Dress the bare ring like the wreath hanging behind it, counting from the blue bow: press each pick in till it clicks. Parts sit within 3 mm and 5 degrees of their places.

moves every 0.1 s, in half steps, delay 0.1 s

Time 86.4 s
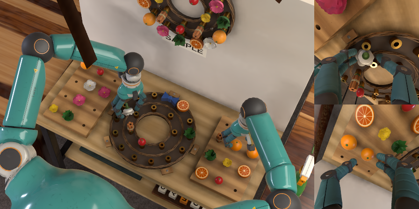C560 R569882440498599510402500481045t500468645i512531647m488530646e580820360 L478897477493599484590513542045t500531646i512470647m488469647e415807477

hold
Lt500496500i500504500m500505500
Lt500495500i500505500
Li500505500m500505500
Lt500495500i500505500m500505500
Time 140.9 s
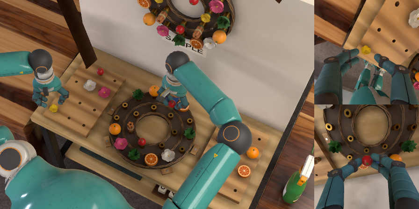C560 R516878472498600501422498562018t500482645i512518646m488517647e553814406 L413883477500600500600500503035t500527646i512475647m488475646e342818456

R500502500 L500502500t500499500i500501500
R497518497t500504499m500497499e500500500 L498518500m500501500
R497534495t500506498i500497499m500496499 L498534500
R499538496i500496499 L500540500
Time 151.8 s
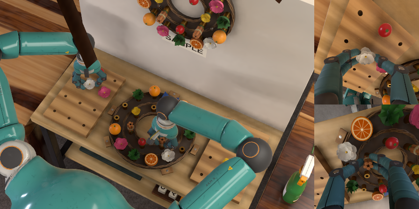C560 R507890442496600503422495562013t500485644i512514646m488516646e564812393 L443888501500600500600500503031t500524645i512476646m488476646e375812475

R502468500t500497500i500503500m500503500 L507412494
R500438500i500502499 L517422487
R513432495500502500500t500495500i500505499m500504499 L530448480
R538450486500508500500t500495501i500505500m500504500 L541478473e533482502
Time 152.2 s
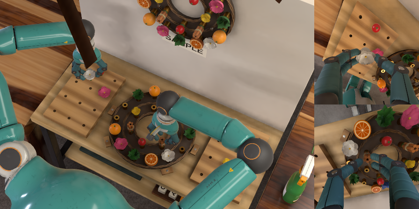C560 R508879442496600503422495563019t500482644i512518646m488519646e565808390 L446872499500600500600500503031t500524645i512476646m488476646e377807474

R563474480498514499500t500494501i500507501m500505501e527490445 L546496472e538484505
R582490473498514499500t500495501m500504501e533498436 L548502469e538488505
R589498469498516499500e535506429 L548502469
R593502468498516499500 L546502470
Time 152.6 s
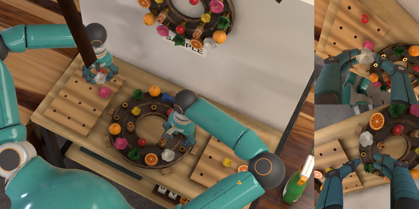C560 R525876436496600502430496571031t500476645i512524647m488524646e572808376 L457872492500600500600500503031t500524645i512476646m488476646e385804475

R595500467498516499500 L546500472
R595500469497516497500t500499500 L546500472
R593502468497516497500 L546500470
R591502468498516499500e513510439 L546500470
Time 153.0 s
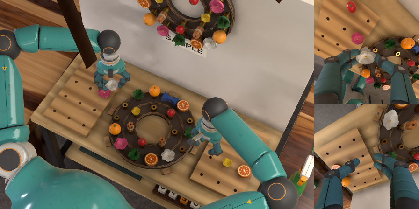C560 R546876429498600501439498579032t500475645i512524647m488524646e578811361 L467872486500600500600500503031t500524645i512476646m488476646e394803476

R584504472500516498500e509508448 L542506473
R567510479499514496500e507510463 L534512479
R544520487498512499500 L522520488
R517528494 L507528496
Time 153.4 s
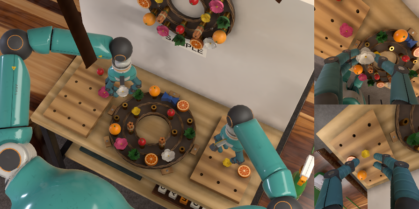C560 R560878424499600500448500585033t500474645i512524647m488524646e579814352 L475874481500600500600500503031t500524645i512476646m488476646e402803476

R502526500 L502526500
R498518500 L500518500
R500508500 L500508500
R500504500
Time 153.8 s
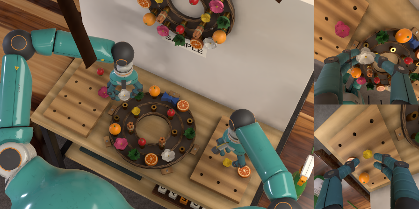C560 R561882424499600500448500585033t500474645i512524647m488524646e580815353 L475878481500600500600500503031t500524645i512476646m488476646e402804477

hold
hold
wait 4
L498500499
hold
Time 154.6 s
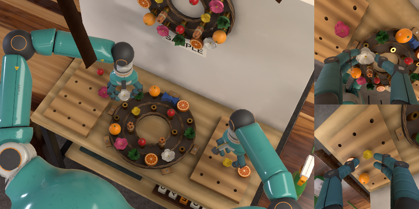C560 R561882424499600500448500585033t500474645i512524647m488524646e580815353 L475878481500600500600500503031t500524645i512476646m488476646e402804477

L500500500
hold
R500502500 L500504500e503494497
R500518500 L500520506
R498536500501500498500 L499534511
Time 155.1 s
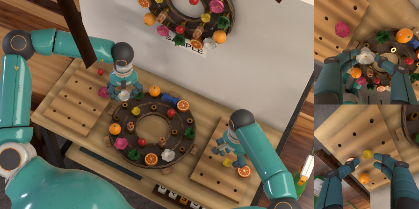C560 R561883424499600500448500585033t500474645i512524647m488524646e580815353 L475879481500600500600500502031t500524645i512476646m488476646e402804477

R499540502 L498542509
R500534502500500500500t500504500i500496500m500496500 L499538502t500487496i500511497m500510497
R500526500i500495500m500495500 L498532500t500478492i500518494m500517494
R500520500t500505500i500495500 L500526500t500474489i500522492m500521493
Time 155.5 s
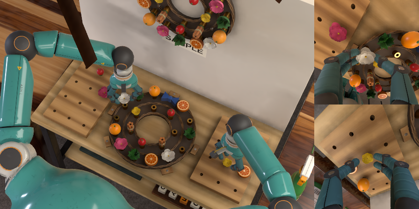C560 R561891424500600500448500585029t500476645i512523647m488523647e580817354 L474887482500600500600500503031t500524645i512476646m488476646e403808478

R500512500t500504500i500496500m500496500 L500526500t500473489i500522492m500521493
R500506500t500506498i500495498m500495498 L500526500t500474489
Rt500502500i500498500m500498500 L500524500t500475489
Rt500504499i500496499m500497499 L500524500i500521493
